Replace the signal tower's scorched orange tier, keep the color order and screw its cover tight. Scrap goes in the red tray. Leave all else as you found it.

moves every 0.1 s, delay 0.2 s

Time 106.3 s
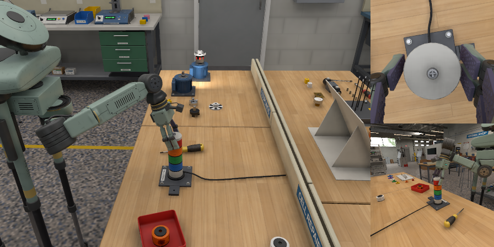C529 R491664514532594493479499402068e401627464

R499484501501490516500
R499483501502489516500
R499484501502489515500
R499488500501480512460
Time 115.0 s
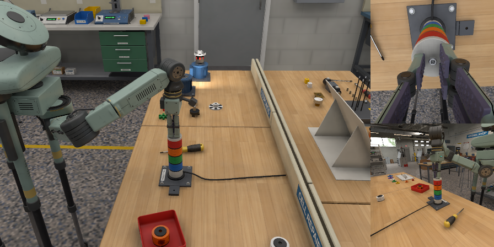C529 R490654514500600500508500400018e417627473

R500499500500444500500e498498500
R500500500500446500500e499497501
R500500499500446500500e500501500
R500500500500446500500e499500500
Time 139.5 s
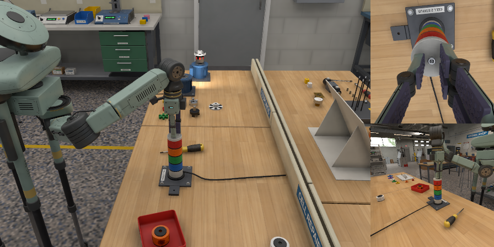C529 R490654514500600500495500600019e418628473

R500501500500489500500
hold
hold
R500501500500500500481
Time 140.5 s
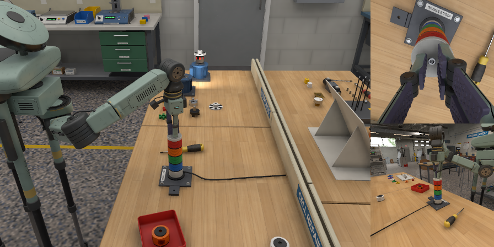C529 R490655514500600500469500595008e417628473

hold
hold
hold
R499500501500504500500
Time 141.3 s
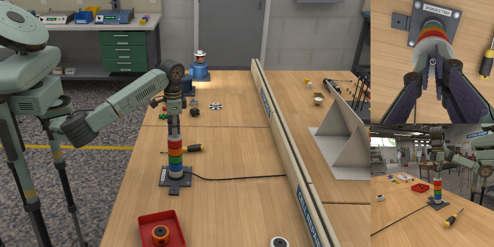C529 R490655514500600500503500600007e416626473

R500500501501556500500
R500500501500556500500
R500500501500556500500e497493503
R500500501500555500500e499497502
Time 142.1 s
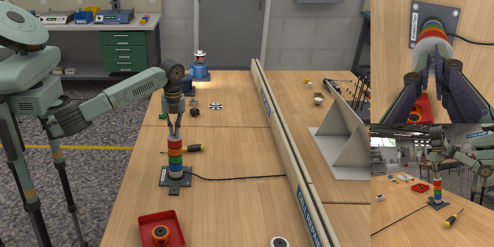C529 R490655514500600500599500488007e412618475

R501500500500556500500e500500500
R500500500499556499500e499498500
R500500500499556500500e500500500
R500500500500555500500e499498501
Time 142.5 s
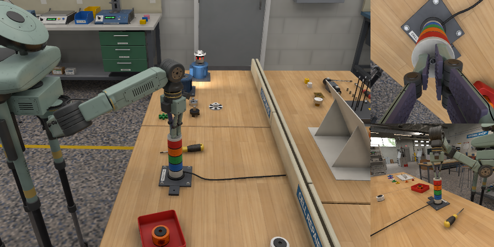C529 R490655514500600500557500418007e412618475

R500500499500555500500e500501500
R500500499500555500500e500499500
R500500499500555500500e500500500
R499500499500555500500e501503499
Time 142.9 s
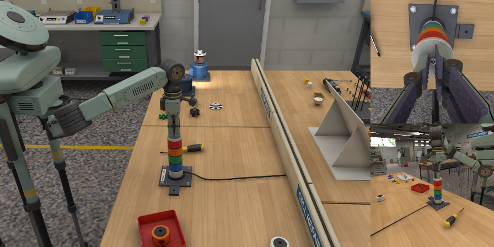C529 R490655514500600500478500402007e412618475

R499500500500555500500e501502499
R499500500500555500500e500501499
R499500500500556500500e499499500
R499500500500555500500e499500500
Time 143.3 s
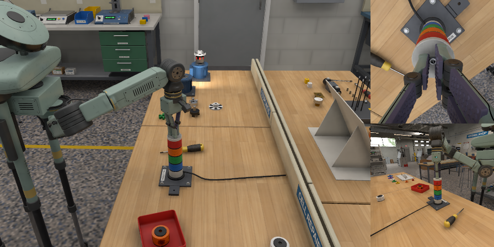C529 R490655514500600500413500451007e413618475

R499500500500556500500e499499500
R499500500500557500500
R499500500500557500500e493488504
R499500500500551500512e498497501
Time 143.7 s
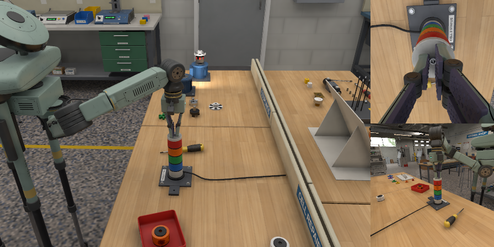C529 R490655514500600500405500532007e412616476

R499500501500533500500
R499500501500512500500
hold
hold
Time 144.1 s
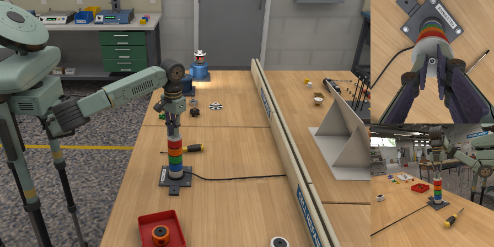C529 R490654514500600500432500573019e411615476

hold
R500500500
R500499500500496500500
R500499500500477500500
R500499500500456500500
R500500500500446500500e510520494
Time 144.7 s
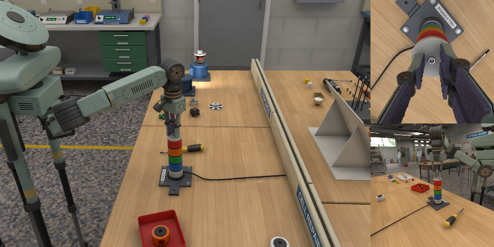C529 R490654514500600500427500569019e411616476

R500500500500445500500
R500501500500445500500
R500500500500445500500
R500500500500445500500
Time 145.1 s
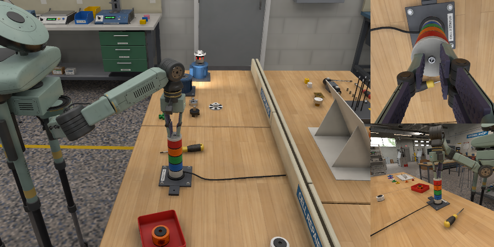C529 R490654514500600500400500495019e415624473

R501500500500446500500e502502500
R500500500500444500500
R499500500500445500500e498497500
R500501500500444500500
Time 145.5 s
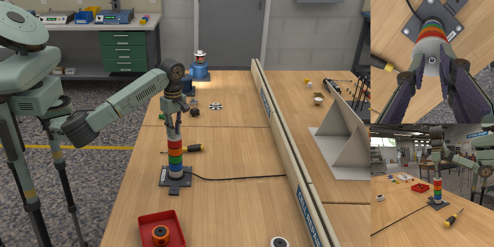C529 R490654514500600500436500423019e417627473

R500500500500444500500e499499500
R500500501500444500500e499498500
R500500500500445500500e500501500
R500500500500444500500e499499500
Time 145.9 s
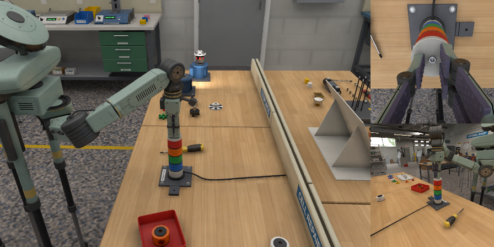C529 R490654514500600500514500401019e417626473

R500500500500444500500
R500499500500444500500e499498500
R501500500500444500500
R500500499500444500500e499499500
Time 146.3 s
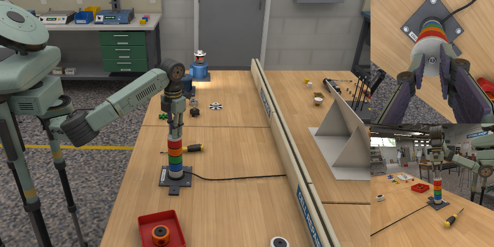C529 R490654514500600500583500444019e417627473

R500501500500444500500e498499500
R500500500500444500500e500501500
R500499500500445500500e500499500
R500500500500444500500
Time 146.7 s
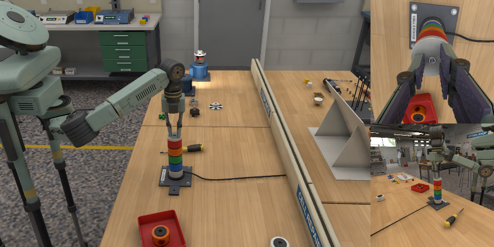C529 R490654514500600500597500524019e417627473

R500500500500444500500e499498500
R500501500500444500500e499499500
R500500500500445500500e501502500
R500500500500444500500e501500501
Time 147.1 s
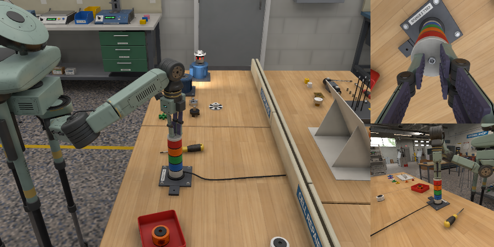C529 R490654514500600500547500588019e417627473

R500500500500448500500
R500501500500468500500
R500503500
R500502500
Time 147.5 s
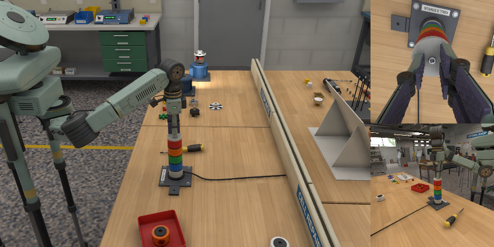C529 R490654514500600500472500596019e418629473

hold
R500502500500500500490
R500502500500500500490
R500502500500500500490
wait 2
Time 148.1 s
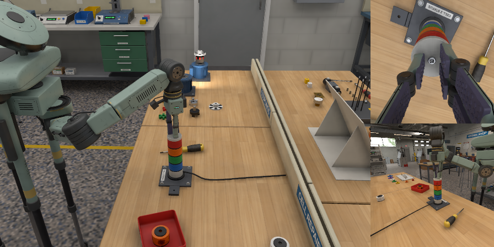C529 R490654514500600500468500595019e418629473

R500501499500501500485
hold
hold
hold
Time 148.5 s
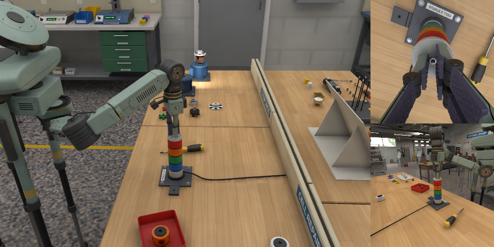C529 R490655514500600500468500595008e418629473

hold
R499501501500504501500
R499501501500522501500
R499501501500542500500e493486501
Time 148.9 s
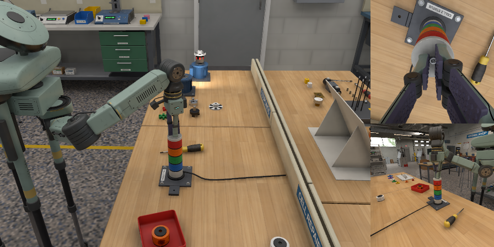C529 R490655514500600500469500595006e418629473

R499501501500552500500
R499501502500554500500
R500501502500553500500
R500501502500555500500
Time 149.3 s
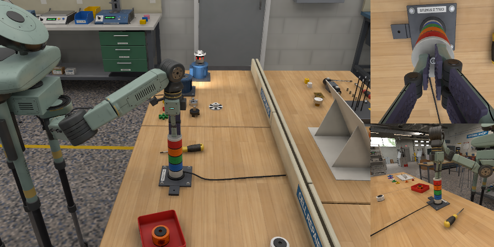C529 R490655514500600500529500596006e415623473

R500501502500553500500
R500501502500554500500e497493503
R501501501500553500500e500498502
R501501501500554500500e502502500
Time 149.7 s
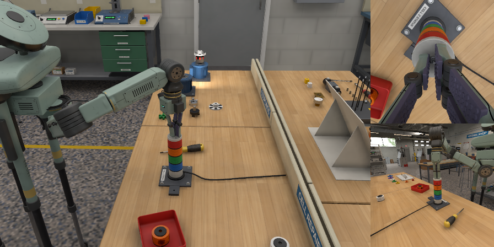C529 R490655514500600500589500545006e412618475

R501501501500555500500e501499501
R501501501500554500500e501500500
R501501501500555500500e500499501
R501500500500554500500e501501500
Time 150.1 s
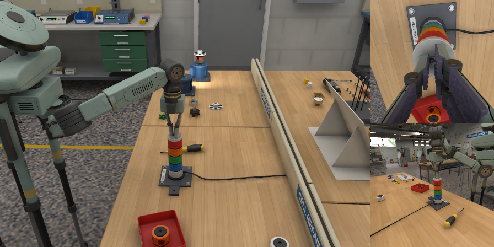C529 R490655514500600500594500467006e412618475

R501500500500553500500e500500500
R501500500500554500500e501501500
R501500499500554500500e500500500
R501500499500550500513e501502499
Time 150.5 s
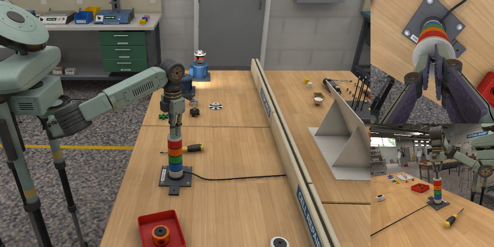C529 R490655514500600500541500409006e412618475

R500500499499532500500
hold
R499501498500502500500
hold
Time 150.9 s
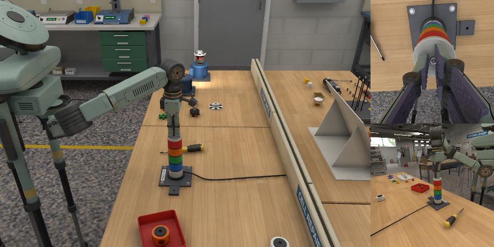C529 R490655515500600500485500401015e413618475

R500501500
hold
hold
R502488502500499500540
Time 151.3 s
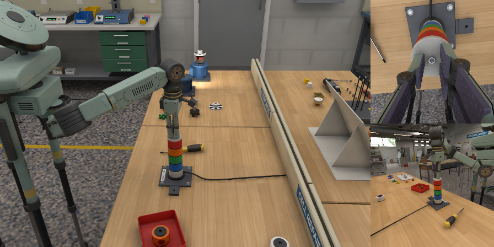C529 R490655514500600500484500401019e412618475

R506476504500499501540
R519480513500497502540
R533494523499495504538
R541505529499495505500
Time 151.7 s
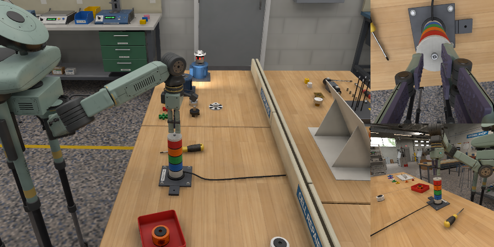C529 R494648516499600500486500401029e417615480

R540510531499495505500
R532516533500494504500
R525524536500493504500
R517530536499494505500
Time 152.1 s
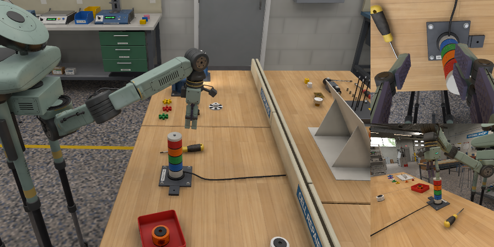C529 R510651530490600499494499400060e436619498

R510533536500494505500
R505536536500494504500
R501536534500495504500
R499535533501495504500
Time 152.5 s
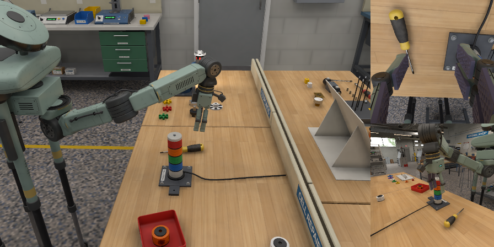C529 R515666546483598498504498400060e446627509

R499534532501495504500
R499528527501496503500
R499520519501497502500
R499510509
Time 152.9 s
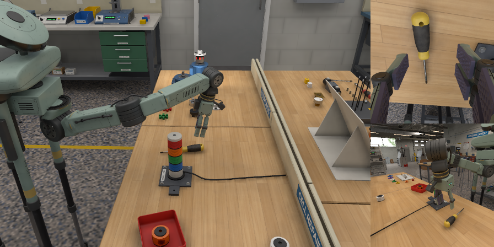C529 R515680559477597497511500401060e452634516

R500503503
R500500500500500500500
hold
R500502500500500500488
R497512500
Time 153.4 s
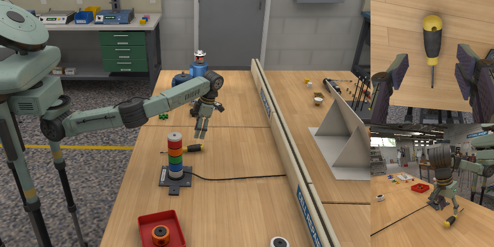C529 R515683562476597497512500401060e453636517

R494523499
R492531498
R492532499
R493528499
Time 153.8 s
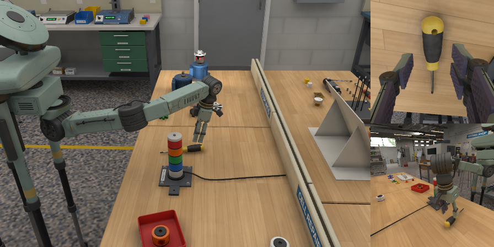C529 R512691561476597497512500401048e452639513

R495521499
R496515499
R497511500
R499506500
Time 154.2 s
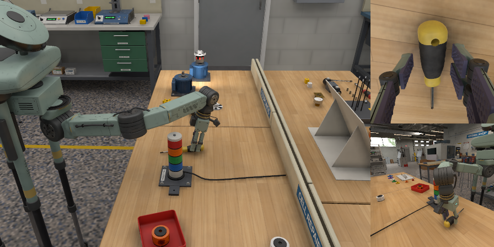C529 R510702561476597497512500401048e452644509

R499502500
hold
hold
R500500500500500500477
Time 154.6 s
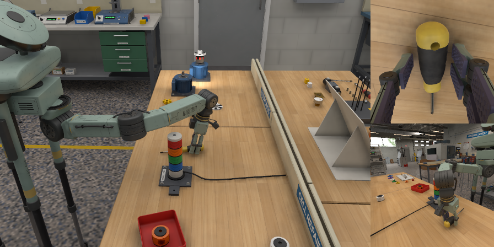C529 R509703561476597497512500401048e452645508

hold
hold
hold
hold
hold
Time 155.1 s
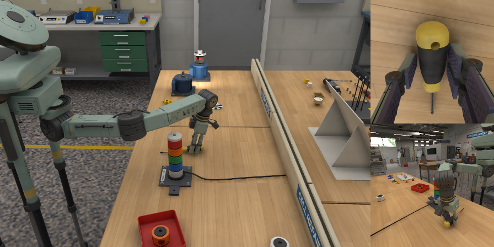C529 R509703561476597497512500401033e452645508

hold
R500500500500500500492
R500498500
R500486500
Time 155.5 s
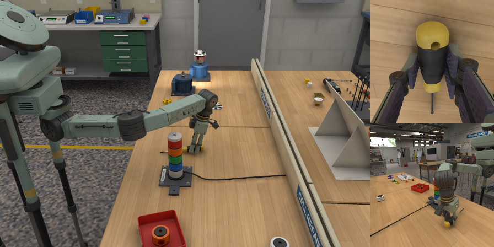C529 R509703561476597497512500401032e452645508

R500472499501499499500
R499462496505497497500
R497459493508495495500
R496457490511493492500
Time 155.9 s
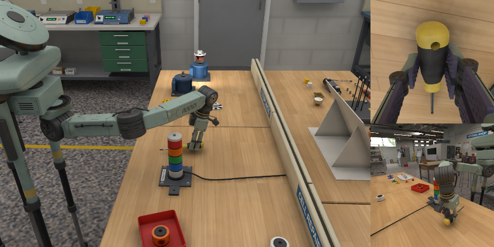C529 R509695561478597498513501401032e450640507

R496456489513492491500
R495456489514492490500
R495458489513492490500
R496456489512492490500
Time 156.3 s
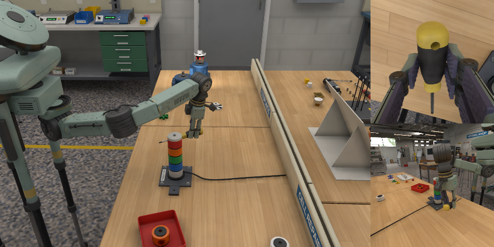C529 R508676556490599513525516404032e441634494

R496457489512492489500
R496457489512492488500
R496458489511493488500
R496456489511492488500e485503484
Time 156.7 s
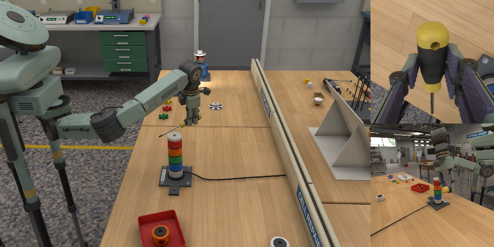C529 R506657551504595531540527412032e432631484

R495456489511492487500e487505485
R496455488511493487500
R496456488511493487500
R495457488510493486500
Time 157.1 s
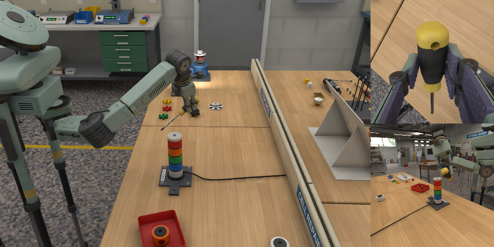C529 R504638547517586547556531423032e426632477

R495460488510494486500
R494462486510495485500
R493466484509495485500
R492472482509495485500
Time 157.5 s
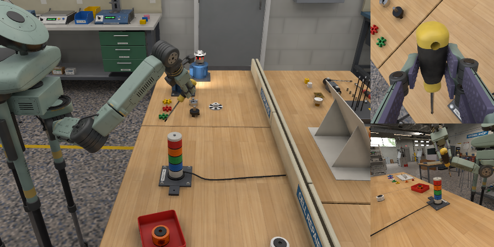C529 R501619541530573562569528434032e421634473

R491477479509495484500
R490486474509495484500
R488494471508496484500
R486503467508496484500
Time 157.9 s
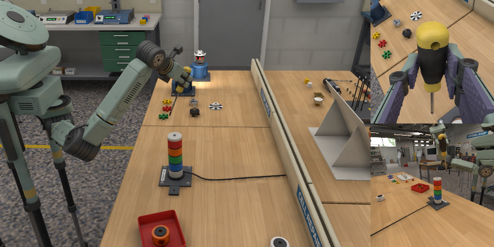C529 R497608532540555573580518442032e416643466

R485510464508497484500
R487511468507498487500
R489508475505498490500
R493505486
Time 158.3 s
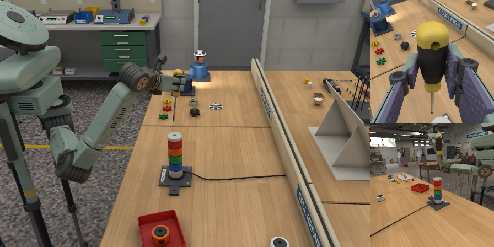C529 R491609517548535580585505447032e408662460

R498502497500499499500
hold
hold
R501509500
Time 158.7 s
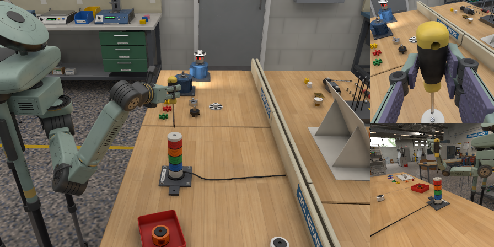C529 R489611513549529582586500449032e406666459

R501518500
R501517499
R500512499499500500500
R500508500
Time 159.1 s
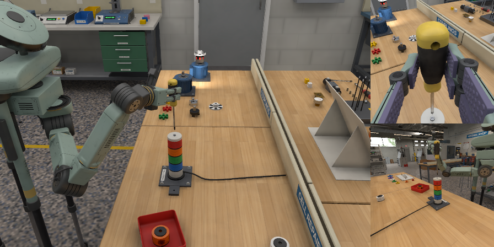C529 R489616513549529582586500449032e405671459

R500506500
R500504500
hold
hold
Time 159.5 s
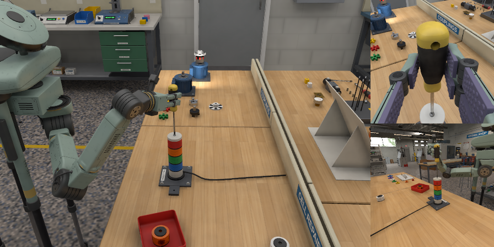C529 R489619512549530582586500449032e404673459

R501502501500508500500
R500503501500516500500
R499502501500519500500
R499502501500519501500
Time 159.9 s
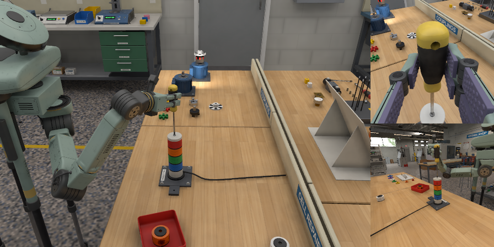C529 R489619513556530578581500442032e400674457

R500502501499519501500
R500502501499519501500
R500502501500519501500
R500502501500520501500e483484495
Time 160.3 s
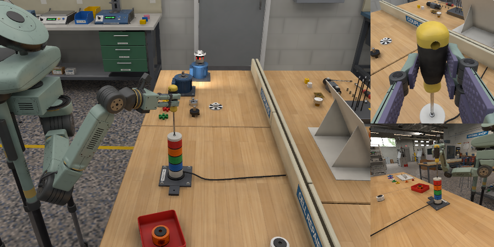C529 R489619513575529559562500422032e390672454

R500502501499520501500
R500502501499519501500
R500502501500519501500
R500502501500520502500
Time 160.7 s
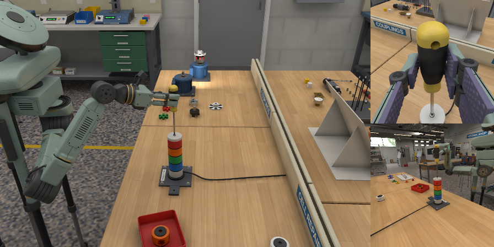C529 R488619514589529535537500407032e383664452

R500502501500520502500
R500502501500519501500
R500501501500512501500
hold
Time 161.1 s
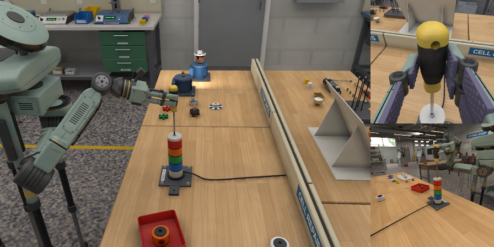C529 R488619514595529509510500400032e381652453

R500501500500502501500
hold
hold
R500502500500508502500
